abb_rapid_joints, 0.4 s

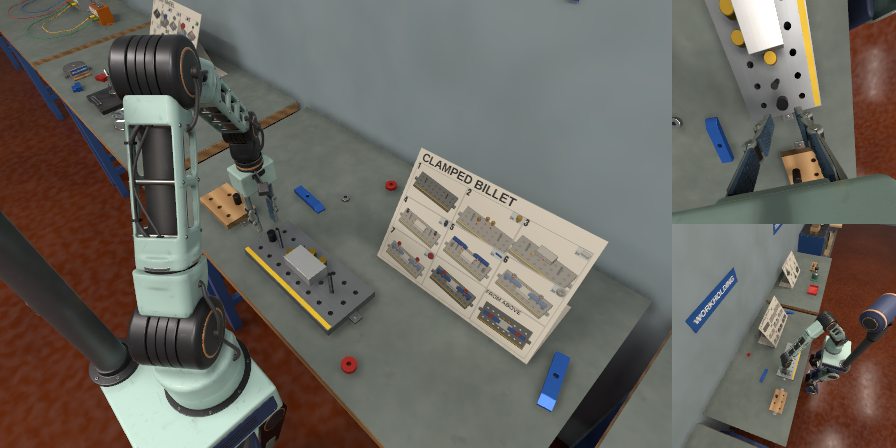R joints -40 29 4 112 -2 39 -44, 359 310 90, 0 0 -100, -100 0 0, 39. Torso joints 407. Base. Camera 13 -418 869, 43 54 -73, 73 -68 -7
MoveAbsJ [-40.4,29.2,3.5,111.9,-2.5,39.0,-44.3], vmax, fine, tool0;
g_MoveTo 38.8;
Set_torso [407.2];
Set_base [0.0,0.0,0.0];

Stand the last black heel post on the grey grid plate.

MoveAbsJ [-46.4,35.8,4.3,96.5,-3.3,47.9,-37.7], vmax, fine, tool0;
Set_base [0.0,0.1,0.0];
